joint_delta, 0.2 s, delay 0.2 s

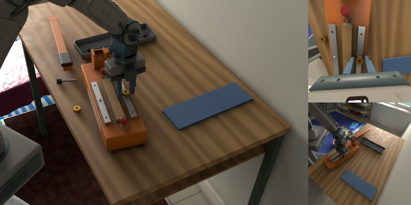R joints 52 26 29 116 -19 42 -71, 452 -224 87, 1 0 -100, 86 -51 1, 31. Torso joints 449. Base. Camera -327 -757 909, 64 36 -68, 52 -86 4

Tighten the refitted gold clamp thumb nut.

R566520584500441514189469 B500500500
